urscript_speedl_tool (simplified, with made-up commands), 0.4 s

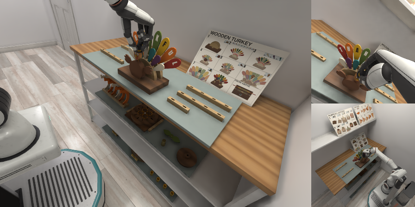R -60 231 655, 8 99 11, 67 -14 73, 13, tips 19 59 175, 31 96 181, 5 90 179, -14 57 94, -30 56 85. Base. Camera 1297, 8 65 76, 99 -12 0

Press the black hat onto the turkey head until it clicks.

speedl(in_tool([-0.001, 0.003, -0.016, 0.00, 0.00, 0.00]), a=5)
rq_move(255)
set_thumb([0.000, 0.000, 0.000])
set_index([0.000, 0.000, 0.000])
set_middle([0.000, 0.000, 0.000])
set_ring([0.000, 0.000, 0.000])
set_little([0.000, 0.000, 0.000])
set_base([0.000, 0.000, 0.000])
